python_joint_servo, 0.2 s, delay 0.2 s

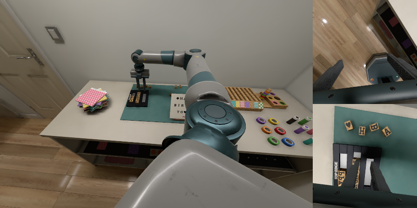R joints 82 69 -87 88 -93 85 -102, 583 -554 66, 0 0 -100, -86 -51 0, 32. L joints 107 42 -91 105 -75 97 -117, 579 219 262, 0 0 -100, 0 -100 0, 128. Torso joints 664. Base. Head -55 46. Camera 102 -67 590, 40 -57 -72, -82 -57 0
right.servo_j([1.430, 1.213, -1.516, 1.537, -1.622, 1.485, -1.785])
right.gripper.move(0.032)
left.servo_j([1.863, 0.735, -1.589, 1.824, -1.317, 1.686, -2.038])
left.gripper.move(0.128)
torso.move(0.664)
base.move(0.000, 0.000, 0.000)
head.move(-0.961, 0.799)

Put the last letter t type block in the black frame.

right.servo_j([1.383, 1.493, -1.498, 1.711, -1.603, 1.453, -1.656])
left.servo_j([1.862, 0.735, -1.590, 1.823, -1.318, 1.686, -2.039])
